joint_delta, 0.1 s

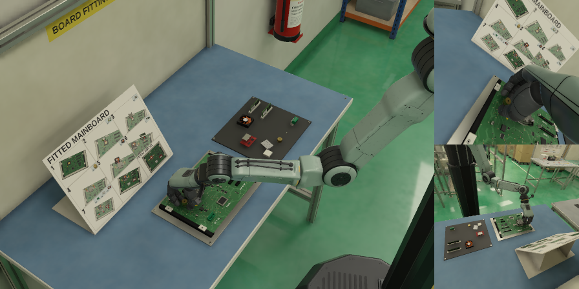R joints -13 23 76 -23 -70 40, 720 84 48, 0 0 -100, 91 -41 0, 22, tips 20 34 149, 31 77 150, 7 74 149, -13 48 80. Torso joints 766. Camera 453 1085 1387, 11 -69 -72, -99 -16 1

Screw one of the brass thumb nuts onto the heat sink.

R471525461449471605499t500501500i500500499m501497499r500500500
